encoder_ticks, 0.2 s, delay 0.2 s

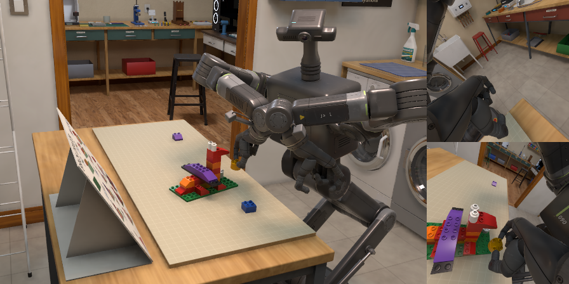R joints 120 -12 -102 85 -60 115 32, 373 43 86, 19 -9 -98, -43 -90 0, 15, tips 17 26 107, 17 67 108, 7 45 63, -10 42 56, -22 42 51. L joints 146 51 -133 114 117 -115 -155, 361 359 125, 10 18 -98, 88 -47 0, 32, tips 15 -14 108, 16 -79 109, 7 -43 74, -10 -40 66, -22 -39 60. Torso joints 181. Base. Camera 1183 1043 642, -55 -76 -35, -82 57 4
3408,1915,889,3011,1361,3353,2415,15,17,26,107,17,67,108,7,45,63,-10,42,56,-22,42,51,3704,2633,537,3340,3382,742,288,32,15,-14,108,16,-79,109,7,-43,74,-10,-40,66,-22,-39,60,181,0,0,2048

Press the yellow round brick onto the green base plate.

3318,1930,886,3018,1286,3349,2450,0,17,33,104,18,59,105,7,45,63,-11,43,56,-22,42,50,3709,2636,538,3342,3383,738,288,32,15,-14,108,16,-79,108,7,-43,75,-10,-40,66,-21,-40,59,179,0,0,2048
